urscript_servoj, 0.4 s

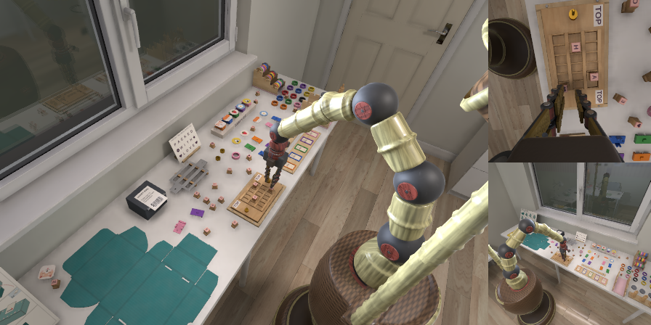R joints 1 15 31 96 0 38 -107, 566 -11 83, 0 0 -100, 96 27 0, 23. Torso joints 123. Base. Camera 21 688 1085, 50 -48 -72, -64 -77 7
servoj([0.0228, 0.2601, 0.5380, 1.6779, 0.0003, 0.6661, -1.8673])
rq_move(211)
set_torso([0.123])
set_base([0.000, 0.000, 0.0000])

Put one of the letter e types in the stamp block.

servoj([0.0222, 0.5182, 0.4316, 1.3643, 0.0012, 0.8320, -1.5234])
rq_move(202)
